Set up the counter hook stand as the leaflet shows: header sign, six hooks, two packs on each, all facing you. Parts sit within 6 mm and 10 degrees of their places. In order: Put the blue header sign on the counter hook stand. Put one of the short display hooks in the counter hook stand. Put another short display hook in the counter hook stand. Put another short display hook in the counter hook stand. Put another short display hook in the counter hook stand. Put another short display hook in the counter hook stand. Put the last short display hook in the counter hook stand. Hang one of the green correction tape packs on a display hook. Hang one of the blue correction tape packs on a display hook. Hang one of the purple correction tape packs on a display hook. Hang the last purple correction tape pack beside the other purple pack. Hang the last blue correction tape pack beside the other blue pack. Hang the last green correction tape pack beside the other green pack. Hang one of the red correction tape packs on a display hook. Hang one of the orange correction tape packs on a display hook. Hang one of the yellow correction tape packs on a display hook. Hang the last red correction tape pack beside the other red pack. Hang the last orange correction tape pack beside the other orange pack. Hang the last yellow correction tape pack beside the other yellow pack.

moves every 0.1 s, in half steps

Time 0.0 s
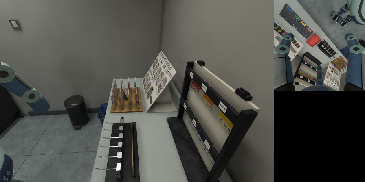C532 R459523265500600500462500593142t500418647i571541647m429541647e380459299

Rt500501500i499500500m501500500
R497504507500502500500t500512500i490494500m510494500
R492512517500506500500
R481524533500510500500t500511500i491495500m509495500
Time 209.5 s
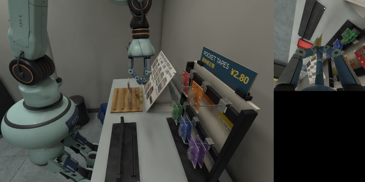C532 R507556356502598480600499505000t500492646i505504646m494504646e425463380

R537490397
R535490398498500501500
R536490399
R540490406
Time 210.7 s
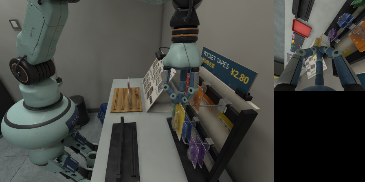C532 R531552323501598479600500505000t500492646i505504646m494504646e450480365

hold
R514496503499500503500
R528492506
R539490509499500506500
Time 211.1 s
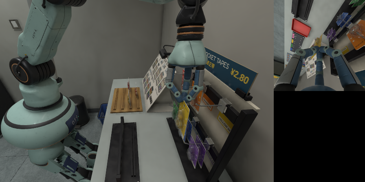C532 R535550324499598478600502505000t500492646i505504646m494504646e453482365

R542490511500502507500
R533498508
R523506502
R517510501
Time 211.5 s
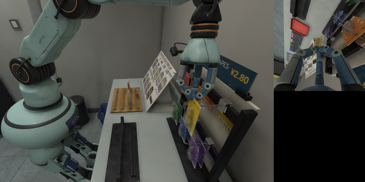C532 R541550325496598479600505504000t500492646i505504646m494504646e461491363

R515510502500498496500
R517510501
R517508501501500494500
R515508502502500492500
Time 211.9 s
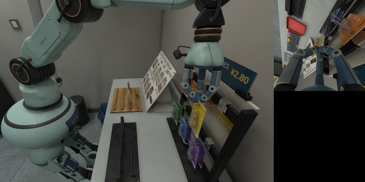C532 R545552325500598479600501504000t500492646i505504646m494504646e463494363

R513504501500500488500
R510500501501500487500
R511498503501500487500
R512500500501500487500
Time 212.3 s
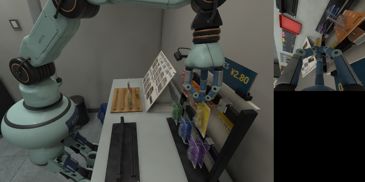C532 R548553325509597479600492504000t500492646i505504646m494504646e460491364

R512502500501500487500
R512500500501500487500
R511500503500500488500
R511500503500500488500
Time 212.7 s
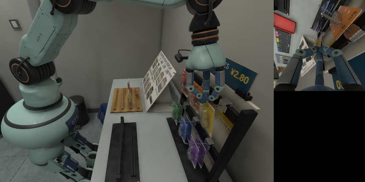C532 R551553326517596480599483504000t500492646i505504646m494504646e458488364

R512500500501500487500
R512502500501500487500
R512502500501500487500
R510500501500500488500
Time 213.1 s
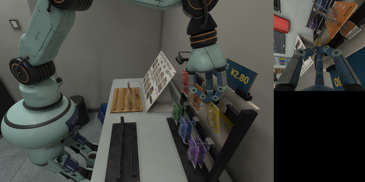C532 R554553326526595480596474504000t500492646i505504646m494504646e456485364

R507500500501500490500
R506502501
hold
hold
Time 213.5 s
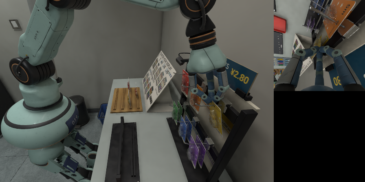C532 R555553326529594481596471504000t500492646i505504646m494504646e455484365

R500500500
Rt500499498i499499498m499500499
Rt500495499i505502500m495502501
Rt500495499m496502501
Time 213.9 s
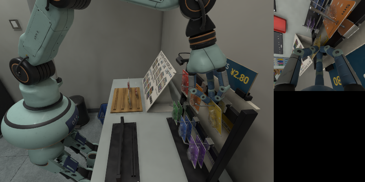C532 R555553326529594481596471504004t500488646i507505646m492505646e455484365

Rt500494499
Rt500496501m498501501
Rt500498501m499500500
Rt500500501
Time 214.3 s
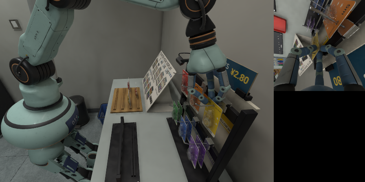C532 R555553326529594481596471504010t500484646i510506646m490506647e455484364

hold
hold
hold
hold
